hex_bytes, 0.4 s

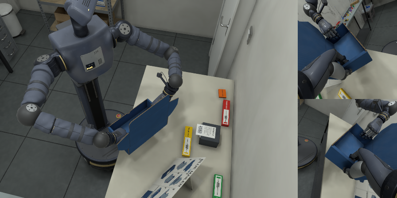R -142 1216 606, 1 100 1, 66 -1 75, 4, tips 15 37 124, 21 57 126, 4 55 126, -13 53 121, -28 52 109. L 57 1203 786, 0 100 0, 75 0 66, 4, tips 16 -35 124, 21 -55 126, 4 -55 125, -12 -55 122, -28 -54 109. Base. Camera 1437, 1 81 59, 100 -1 0

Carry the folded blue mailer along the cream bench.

8057FFA01800800800FFF8008008008008008008008008008008008008008008008027FE9FE800800800FFF800800800800800800800800800800800800800800800800800800
